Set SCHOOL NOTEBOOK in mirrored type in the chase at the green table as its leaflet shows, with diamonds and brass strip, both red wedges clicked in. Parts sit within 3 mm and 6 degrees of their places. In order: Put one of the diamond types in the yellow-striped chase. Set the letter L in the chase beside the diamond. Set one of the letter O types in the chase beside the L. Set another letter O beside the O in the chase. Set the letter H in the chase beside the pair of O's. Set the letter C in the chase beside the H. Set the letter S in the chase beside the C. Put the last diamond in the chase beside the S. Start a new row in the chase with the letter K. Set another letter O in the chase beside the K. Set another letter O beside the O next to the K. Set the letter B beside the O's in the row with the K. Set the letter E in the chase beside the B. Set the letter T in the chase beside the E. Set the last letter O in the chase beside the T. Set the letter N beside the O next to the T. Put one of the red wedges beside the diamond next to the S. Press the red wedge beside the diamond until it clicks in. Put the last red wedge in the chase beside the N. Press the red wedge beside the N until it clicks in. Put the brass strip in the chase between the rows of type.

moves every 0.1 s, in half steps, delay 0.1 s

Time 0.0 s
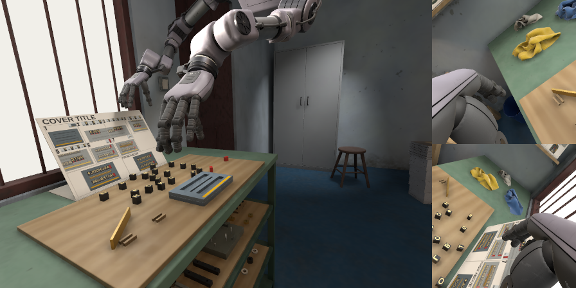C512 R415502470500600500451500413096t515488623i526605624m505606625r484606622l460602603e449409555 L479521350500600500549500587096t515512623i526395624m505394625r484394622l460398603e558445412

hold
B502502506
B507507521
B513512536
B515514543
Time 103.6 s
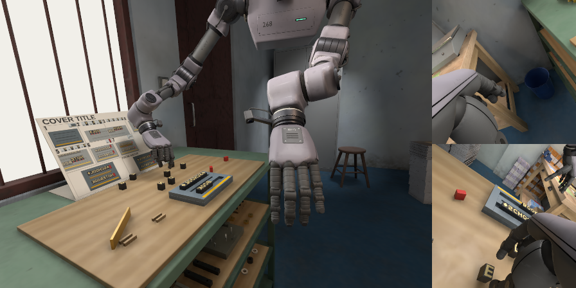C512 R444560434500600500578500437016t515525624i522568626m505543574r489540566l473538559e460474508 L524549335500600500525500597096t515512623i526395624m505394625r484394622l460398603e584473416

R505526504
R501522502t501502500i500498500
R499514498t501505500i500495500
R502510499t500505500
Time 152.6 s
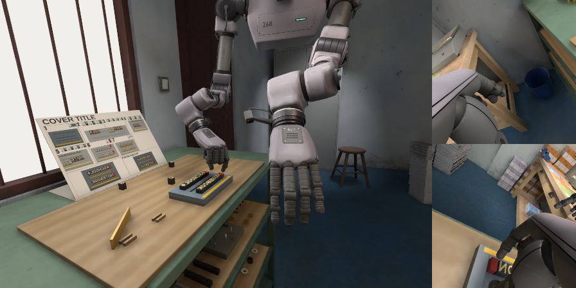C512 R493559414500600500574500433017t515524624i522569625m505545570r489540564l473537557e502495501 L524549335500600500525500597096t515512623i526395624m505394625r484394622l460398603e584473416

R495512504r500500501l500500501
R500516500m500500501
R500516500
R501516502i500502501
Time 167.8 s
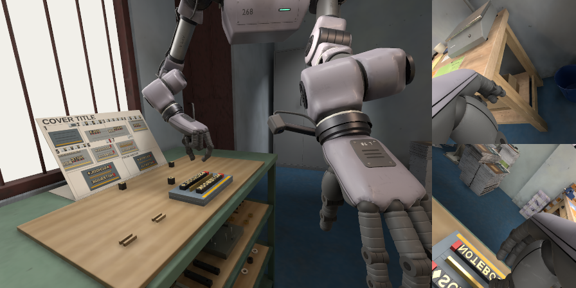C512 R481542399504600498594496467029t515524624i522569625m505569625r489540562l473539555e445476482 L535549301500600500499500600096t515512623i526395624m505394625r484394622l460398603e572473394

R492442483501482504500t500488500i501511500m500511500
R491452484501484504500t500488500i501511500m500511500
R493464488501486502500t500489500i501511500m500511500
R497476492501490502500t500489500i501511500m500511500
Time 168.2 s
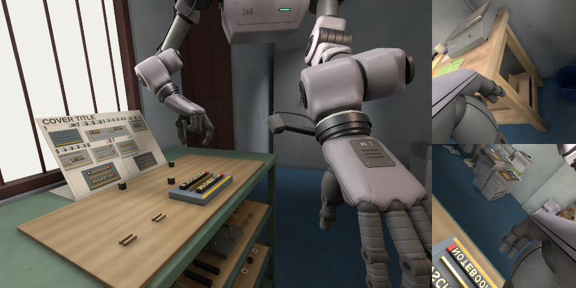C512 R479529396501600499598499480057t515510624i524583625m505583625r489540566l473538559e434472475 L535549301500600500499500600096t515512623i526395624m505394625r484394622l460398603e572473394

R499490496t500489500i501511500m500511500
Rt500489500i501510500m500510500
R500500500t500489499i501510500m500510500
Rt500492499i501508499m500509500
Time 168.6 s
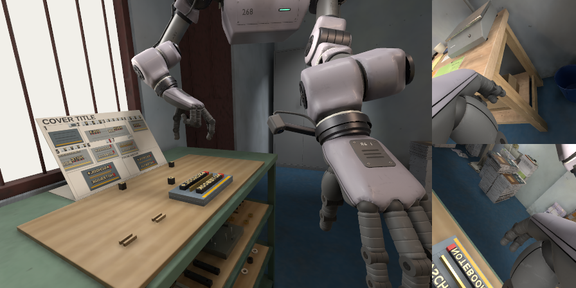C512 R478526394500600500599500484086t515496624i525597625m505597625r489540566l473538559e432471472 L535549301500600500499500600096t515512623i526395624m505394625r484394622l460398603e572473394

Rt500495499
hold
Ri500503499
hold
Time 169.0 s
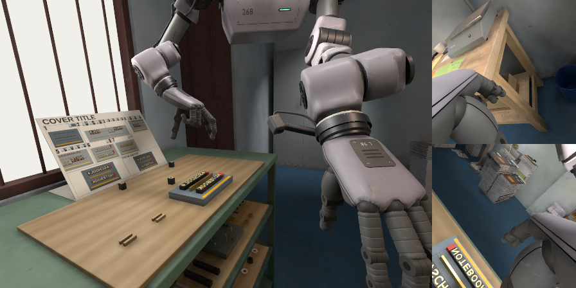C512 R478526394500600500599500484096t515488623i525601626m505606625r489540566l473538559e432471472 L535549301500600500499500600096t515512623i526395624m505394625r484394622l460398603e572473394

hold
hold
hold
hold
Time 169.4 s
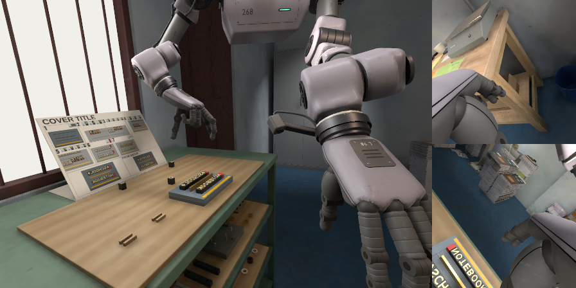C512 R478526395500600500599500484096t515488623i526604625m505606625r489540566l473538559e432471472 L535549301500600500499500600096t515512623i526395624m505394625r484394622l460398603e572473394

hold
hold
hold
hold
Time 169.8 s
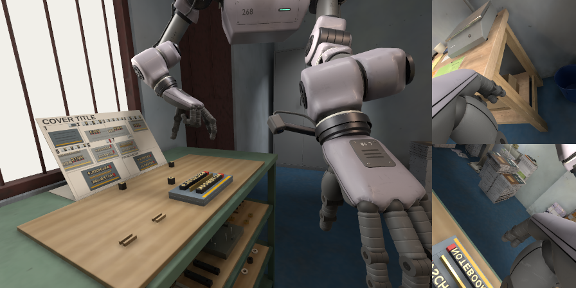C512 R478526395500600500599500484096t515488623i526604625m505606625r489540566l473538559e432471472 L535549301500600500499500600096t515512623i526395624m505394625r484394622l460398603e572473394

done
